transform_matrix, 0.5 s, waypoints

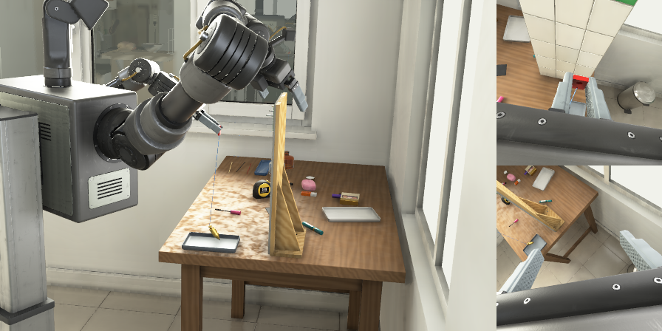R 365 -407 557, 68 2 -73, -9 -99 -11, 110. L 654 43 374, 43 -70 -57, -85 -52 0, 20. Camera -883 -1307 815, 75 60 -26, 63 -78 3
right matrix: 0.726 -0.090 0.682 0.365 -0.142 -0.990 0.020 -0.407 0.673 -0.111 -0.732 0.557; gripper: 0.110
left matrix: 0.299 -0.851 0.431 0.654 -0.489 -0.525 -0.697 0.043 0.820 -0.003 -0.573 0.374; gripper: 0.020

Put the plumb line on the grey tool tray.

right matrix: 0.726 -0.091 0.682 0.365 -0.142 -0.990 0.019 -0.407 0.673 -0.111 -0.731 0.557
left matrix: 0.299 -0.852 0.429 0.614 -0.489 -0.523 -0.698 0.080 0.820 -0.001 -0.573 0.328; gripper: 0.000
